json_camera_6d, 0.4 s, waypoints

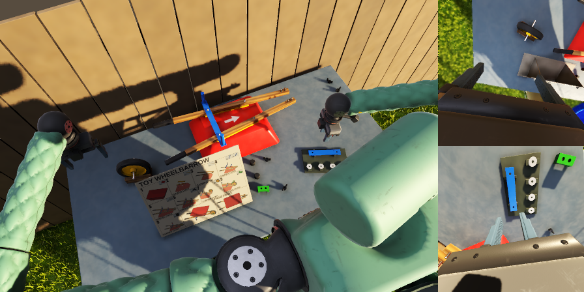R 449 -48 1301, 7 49 87, 11 86 -49, 36. L -449 48 1051, 8 50 86, 93 -34 11, 110. Base. Camera 1303, -8 -50 -87
{"right": {"position": [0.449, -0.048, 1.301], "rotation": [0.992, -0.129, -0.010, 0.107, 0.863, -0.494], "gripper": 0.036}, "left": {"position": [-0.449, 0.048, 1.051], "rotation": [-0.349, -0.799, 0.490, 0.934, -0.339, 0.112], "gripper": 0.110}, "base": [0.000, 0.000, 0.000]}

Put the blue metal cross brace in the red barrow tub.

{"right": {"position": [0.487, 0.009, 1.387], "rotation": [0.997, -0.034, -0.068, -0.003, 0.872, -0.490], "gripper": 0.036}, "left": {"position": [-0.450, 0.047, 1.052], "rotation": [-0.348, -0.799, 0.490, 0.934, -0.338, 0.113], "gripper": 0.110}, "base": [0.000, 0.000, -0.001]}
